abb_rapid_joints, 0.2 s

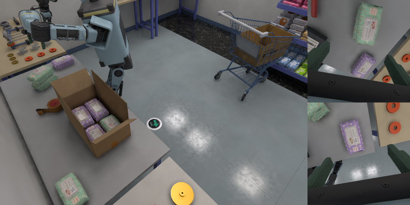R joints 128 34 -111 103 103 -76 29, 474 -155 394, 20 0 -98, 57 -82 11, 110. L joints 122 35 -104 104 98 -81 -55, 470 153 390, 20 0 -98, 83 -53 17, 110. Torso joints 515. Base. Camera -249 1498 1098, -7 -68 -73, -99 11 -1
T_ROB_R: MoveAbsJ [127.7,33.8,-111.2,102.6,102.7,-76.3,29.2], vmax, fine, tool0;
T_ROB_R: g_MoveTo 109.9;
T_ROB_L: MoveAbsJ [122.2,35.2,-104.3,103.6,98.4,-81.1,-55.5], vmax, fine, tool0;
T_ROB_L: g_MoveTo 110.0;
Set_torso [514.8];
Set_base [0.0,0.0,0.0];

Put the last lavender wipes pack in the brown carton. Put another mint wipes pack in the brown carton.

T_ROB_R: MoveAbsJ [126.1,33.5,-111.6,102.4,101.9,-75.5,29.8], vmax, fine, tool0;
T_ROB_R: g_MoveTo 110.0;
T_ROB_L: MoveAbsJ [120.4,34.2,-104.5,101.3,98.2,-80.5,-56.8], vmax, fine, tool0;
